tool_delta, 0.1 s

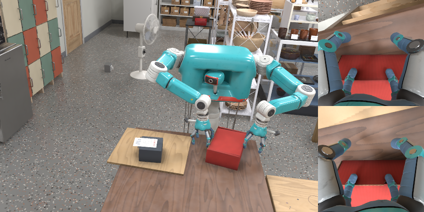R 264 872 1369, 9 100 -4, 92 -7 38, 90, tips 0 -52 123, 52 0 123, 0 51 123, -50 0 123. L 526 873 1343, -10 99 3, 39 7 -92, 90, tips 0 52 123, 52 0 123, 0 -51 123, -53 0 123. Base. Camera 940, 2 45 90, 100 -4 0

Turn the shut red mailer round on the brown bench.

R471490503497502479508t500500500i501500500m500507499r493500499 L501481503500498481501t500500500i500500500m500499500r490500498 B500500500
